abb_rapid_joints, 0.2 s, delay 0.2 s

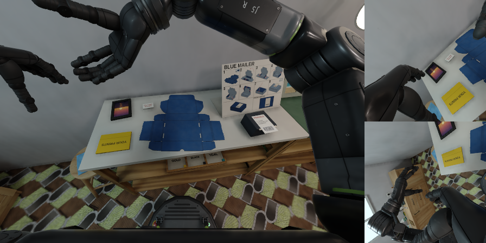R joints 108 14 -75 90 -42 51 -64, 324 201 1312, -58 81 12, 31 36 -88, 96, tips 15 -12 123, 21 106 124, 4 106 125, -13 107 122, -28 104 102. L joints 21 113 10 122 104 -71 35, 355 362 1184, 0 0 -100, -100 0 0, 96, tips 15 12 123, 21 -106 124, 4 -106 125, -13 -107 122, -28 -104 102. Torso joints 299. Base. Head 0 48. Camera 87 3 1385, 64 0 -77, 0 -100 0
T_ROB_R: MoveAbsJ [108.0,13.6,-74.5,89.8,-42.3,51.1,-63.6], vmax, fine, tool0;
T_ROB_R: g_MoveTo 96.0;
T_ROB_R: Set_thumb [15.0,-12.1,123.1];
T_ROB_R: Set_index [21.1,105.7,124.2];
T_ROB_R: Set_middle [4.0,106.3,125.3];
T_ROB_R: Set_ring [-12.5,106.7,121.6];
T_ROB_R: Set_little [-28.2,104.4,102.2];
T_ROB_L: MoveAbsJ [21.1,112.6,9.8,121.9,103.9,-70.9,35.1], vmax, fine, tool0;
T_ROB_L: g_MoveTo 96.0;
T_ROB_L: Set_thumb [15.0,12.0,123.1];
T_ROB_L: Set_index [21.1,-105.7,124.2];
T_ROB_L: Set_middle [4.0,-106.2,125.3];
T_ROB_L: Set_ring [-12.6,-106.9,121.5];
T_ROB_L: Set_little [-28.2,-104.4,102.2];
Set_torso [298.7];
Set_base [0.0,0.0,0.0];
Set_head [0.1,48.1];

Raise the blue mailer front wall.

T_ROB_R: MoveAbsJ [97.1,17.8,-69.7,92.0,-12.7,24.1,-41.6], vmax, fine, tool0;
T_ROB_R: Set_thumb [14.9,-12.0,123.1];
T_ROB_R: Set_ring [-12.6,106.7,121.6];
T_ROB_L: MoveAbsJ [21.1,112.7,10.1,121.7,104.2,-71.0,35.0], vmax, fine, tool0;
Set_torso [296.9];
Set_head [0.2,48.0];
